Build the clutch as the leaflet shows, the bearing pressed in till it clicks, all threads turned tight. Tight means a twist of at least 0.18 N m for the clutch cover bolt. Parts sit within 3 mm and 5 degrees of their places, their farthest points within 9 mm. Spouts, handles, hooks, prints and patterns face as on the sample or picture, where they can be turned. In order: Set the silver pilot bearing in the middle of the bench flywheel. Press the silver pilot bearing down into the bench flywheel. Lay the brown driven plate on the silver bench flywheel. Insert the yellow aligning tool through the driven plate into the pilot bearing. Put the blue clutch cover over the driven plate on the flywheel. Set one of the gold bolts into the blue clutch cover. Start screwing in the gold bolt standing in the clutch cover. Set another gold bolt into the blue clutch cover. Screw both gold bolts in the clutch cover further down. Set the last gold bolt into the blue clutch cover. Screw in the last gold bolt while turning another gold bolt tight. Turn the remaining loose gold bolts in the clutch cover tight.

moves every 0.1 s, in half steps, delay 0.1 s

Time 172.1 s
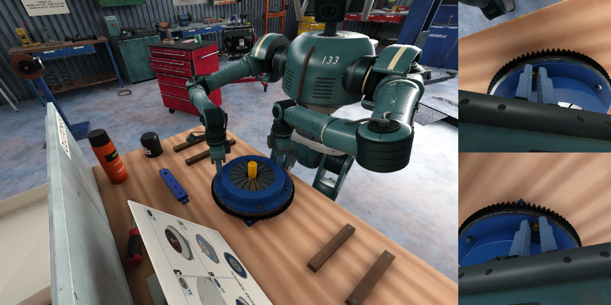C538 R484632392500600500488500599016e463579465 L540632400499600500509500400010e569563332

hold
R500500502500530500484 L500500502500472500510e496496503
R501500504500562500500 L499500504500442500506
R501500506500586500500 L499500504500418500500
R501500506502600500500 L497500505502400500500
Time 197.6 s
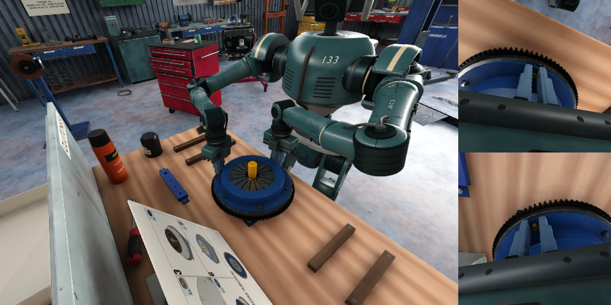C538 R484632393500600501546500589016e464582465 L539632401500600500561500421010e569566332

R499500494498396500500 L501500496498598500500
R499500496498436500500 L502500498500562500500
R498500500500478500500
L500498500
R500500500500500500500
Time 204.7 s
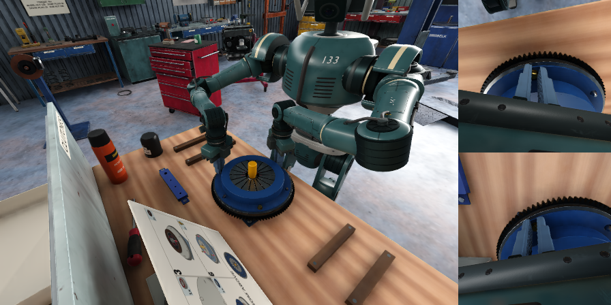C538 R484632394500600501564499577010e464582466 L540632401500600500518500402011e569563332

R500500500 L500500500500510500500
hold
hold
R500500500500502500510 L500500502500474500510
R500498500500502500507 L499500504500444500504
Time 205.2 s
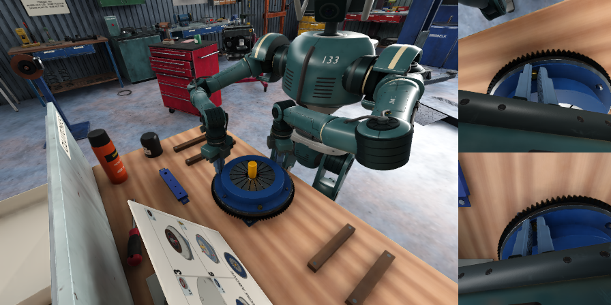C538 R484632394500600501566500575010e464582466 L540632400500600499511499401011e569562332

R496482501 L499500504500418502500
R492464503 L498500502500398502500
R491452505 L496500503500390502500
R489448506 L496500503500396502500
R490452503 L496500503500436500500
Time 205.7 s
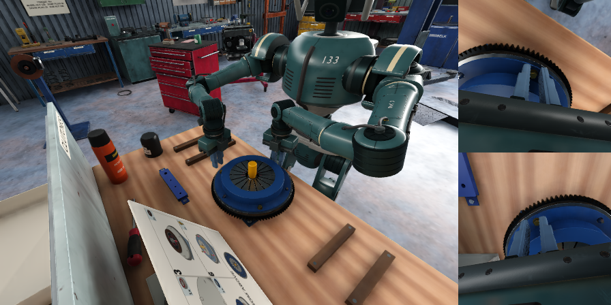C538 R482624395500600501566500575016e463579466 L539632402500600499583500444015e569567333

R492460503 L498502500500478500500
R494478503
L502500500
hold
L500500500500500500500
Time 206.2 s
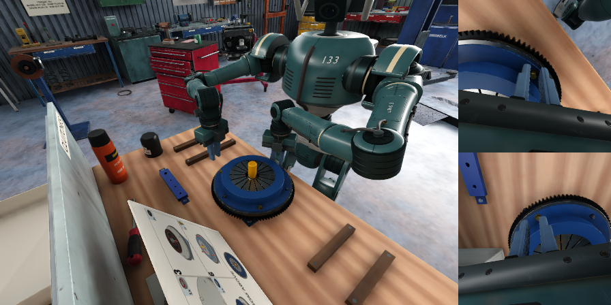C538 R481617395500600501566500575016e462576466 L539632402500600499592500461015e569569333

R496498501500500500540 L500500500500504500485
R479484509500500500540 L500500500500530500500
R460470520500500500540 L504500497500560498500
R451462525500500500540 L504500497500584498500
R451462523500500500540e488460532 L503500495500600498500
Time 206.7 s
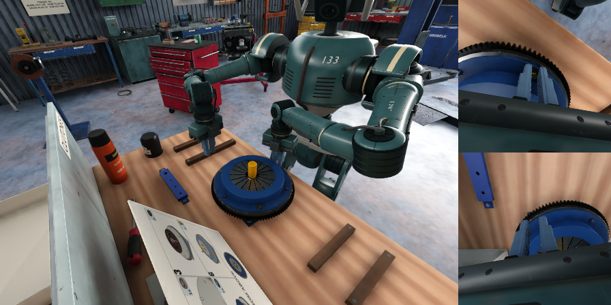C538 R476614397500600501566500575016e461574469 L539632402500600500581500441011e569568333

R458468518500500500540e490460530 L503500495500606498500
R468474515500500500533 L501500496498598500500
R481486511 L502500498498562500500
hold
hold
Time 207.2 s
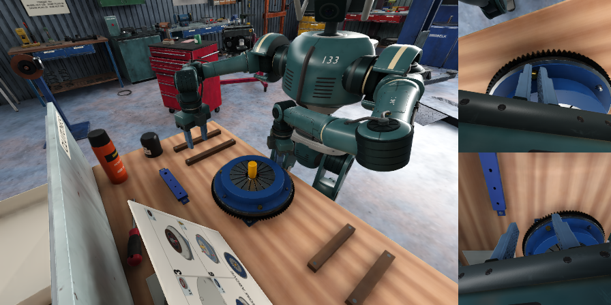C538 R466606402500600501567499575059e459567475 L540632400499600500509500400011e569563332

hold
hold
R500500500
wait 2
L500500502500474500510
L501500504500444500504
L499500504500418500500
L496500503500400500500
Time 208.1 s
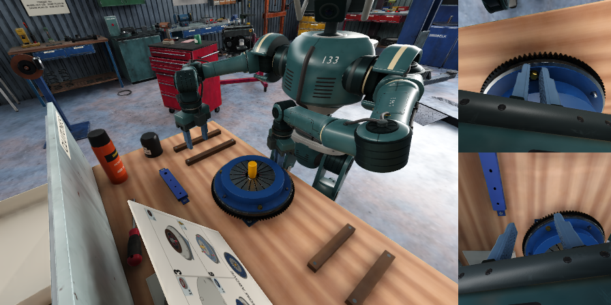C538 R466606402500600501566499575060e459567475 L540632401500600499529499404017e569564332

L494500503502390502500
L494500503502396502500
L498500502500436500500
L500500500500478500500
L500500500500496500500
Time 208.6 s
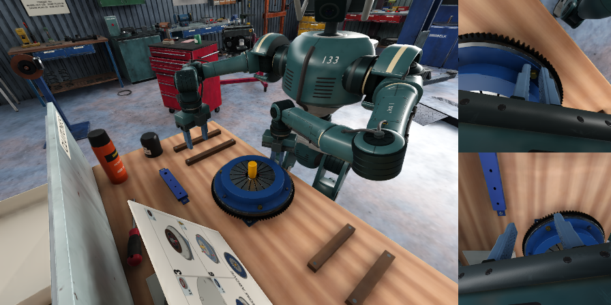C538 R466606402500600501566499575060e459567475 L539632402500600500591499459015e569570333

L500500500
hold
L500500500500506500485
L500500500500530500500
L502500498500560500500
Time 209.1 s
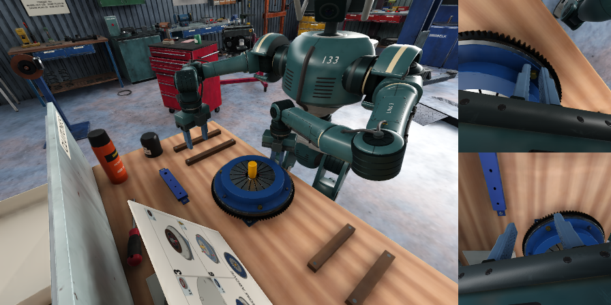C538 R466606402500600501566499575060e459567475 L539632402501600500592499460013e569570333

L504500497500586500500
L503500495500600500500
L501500496498606498500
L501500496498600498500
L500500498500562500500
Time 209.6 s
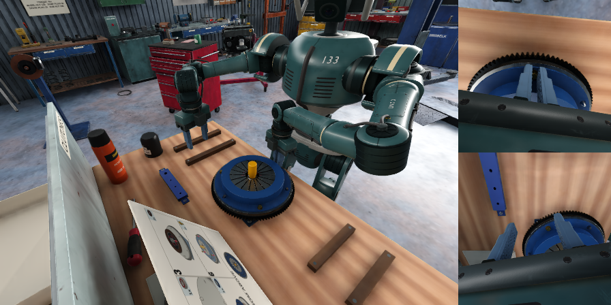C538 R466606402500600501566499575060e459567475 L540632401500600500535500406010e569565332

hold
hold
L498500500500500500500
hold
L498500502500496500510
L498500502500474500506
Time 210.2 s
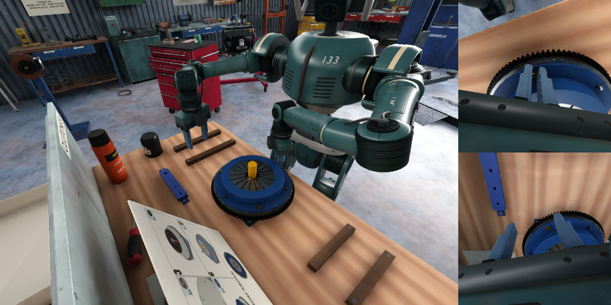C538 R466606402500600501566499575060e459567475 L540632400500600500509500400010e569563332

L500500502500446500500
L498500502500418502500
L497500505500400502500
L497500505500392500500
L497500505502398500500
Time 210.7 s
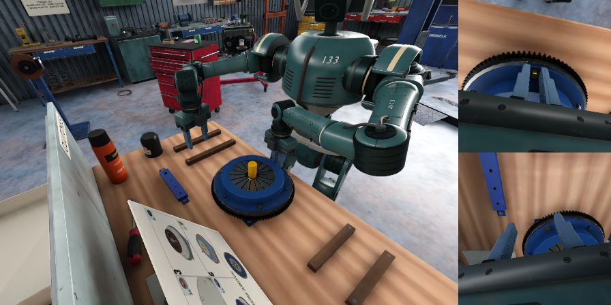C538 R466606402500600501566499575060e459567475 L539632401500600499562500421016e569567333

L498500502500436502500
L500500500500476502500
L500500500500496500500
hold
L500500500500506500484
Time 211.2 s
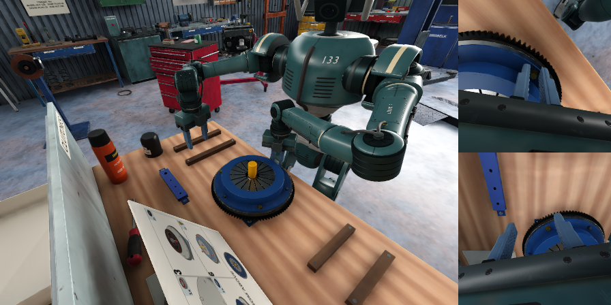C538 R466606402500600501566499575060e459567475 L539632402500600500592500461016e569570333

L502500498500530500500
L502500498500560500500
L501500496500584498500
L501500496500600498500e496472499
L501500496498606500500
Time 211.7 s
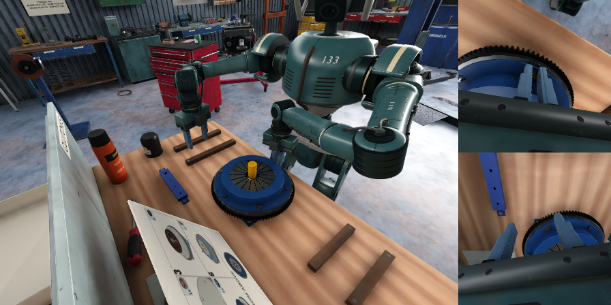C538 R466606402500600501566499575060e459567475 L539632402500600500569500427010e569568332

L499500496498598500500
L500500498500562500500
L498500500500522500500
hold
hold
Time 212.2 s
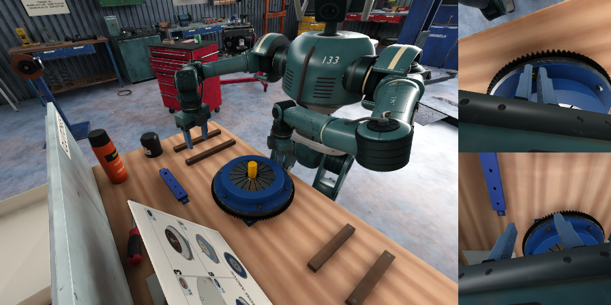C538 R466606402500600501566499575060e459567475 L540632400500600500508500400010e569563332

L498500502500474500510
L497500505500444500506
L497500505500418502500
L499500504500400502500
L499500504500392502500
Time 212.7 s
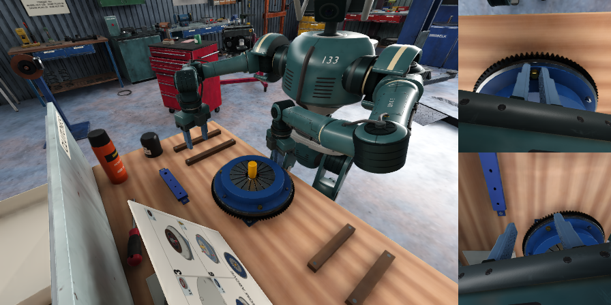C538 R466606402500600501567499575060e459567475 L539632401500600499544499410016e568565332

L496500503500398502500
L496502501502436500500
L498502500
L500500500500496500500
hold
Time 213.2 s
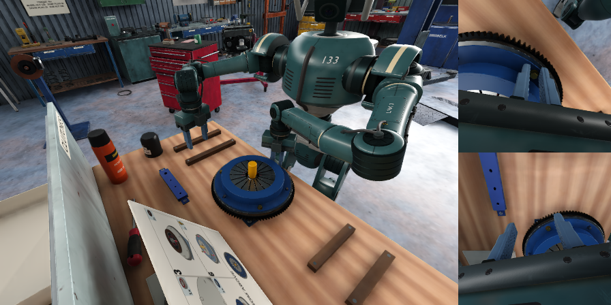C538 R466606402500600501566499575060e459567475 L538633402501600500591499459016e569570333

hold
L502500500500530500484
L504500499500562500500
L504500497500586500500
L503500495500600498500
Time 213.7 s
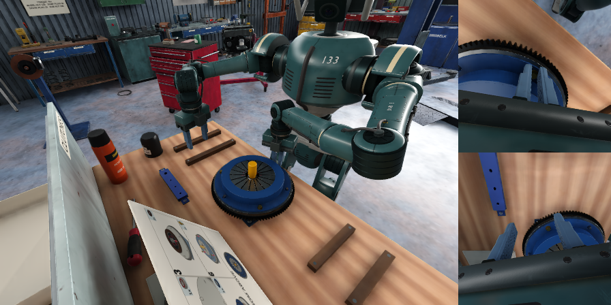C538 R466606402500600501566499575060e459567475 L539632402500600500580500440010e569568333

L501500496498604498500
L501500496498598500500
L500500498500560500500
L500500500500522500500
hold
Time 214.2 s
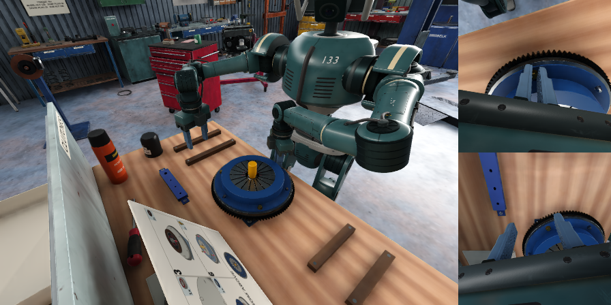C538 R466606402500600501566499575060e459567475 L540633400500600500510500400010e569563332

hold
L498500502500472500510
L499500504500442500506
L499500504500418500500
L497500505500400502500
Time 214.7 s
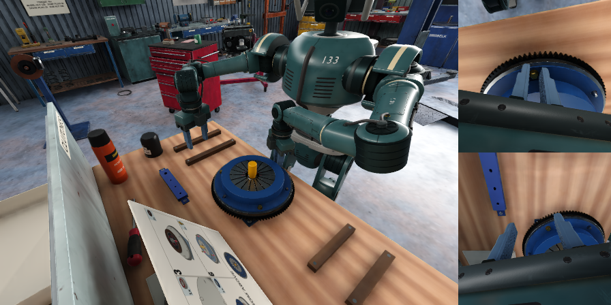C538 R466606402500600501566499575060e459567475 L539633401500600499529499404016e569565332

L496500503500390502500e500516502
L496500503502396502500
L498500502502436500500
L500500500500476500500
hold
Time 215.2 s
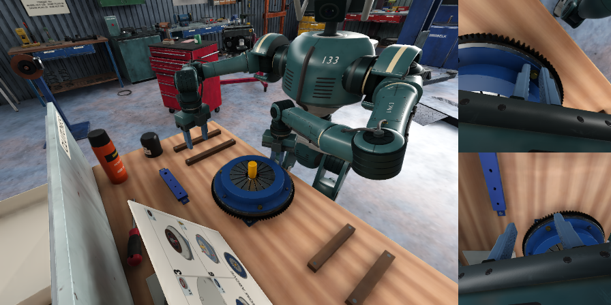C538 R466606402500600501566499575060e459567475 L539632402500600500590500457016e569569333

hold
L500500500500532500484
L502500500500564498500
L504500497500586498500
L503500495500600500500
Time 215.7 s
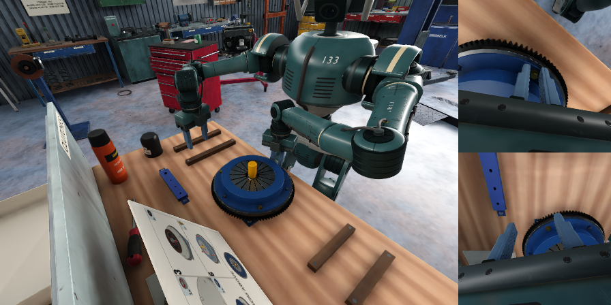C538 R466606402500600501566499575060e459567475 L539632402500600500580500441016e569568333

L503500493500606500500
L503500493498598498500
L500500498498562498500
L500498500500522500500
hold
